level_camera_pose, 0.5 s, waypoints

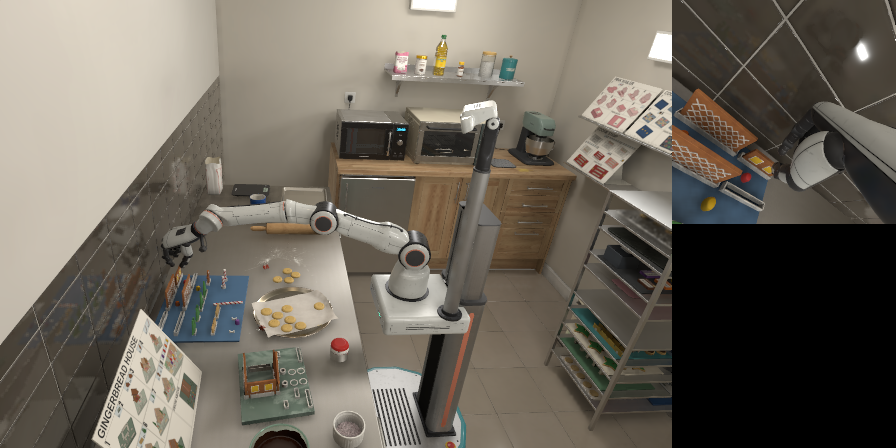R -574 1001 1506, -15 96 25, -99 -14 -6, 5, tips 21 47 176, 22 85 178, 9 62 106, -14 57 94, -30 56 85. Base. Camera 1100, 3 46 89, 100 -6 0
R356750627485596525401486494005t500500500i500500500m500500500r500500500l500500500 B500500500

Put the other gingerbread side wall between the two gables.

R356759626485596525401486494005i500501500m500500499l500500499
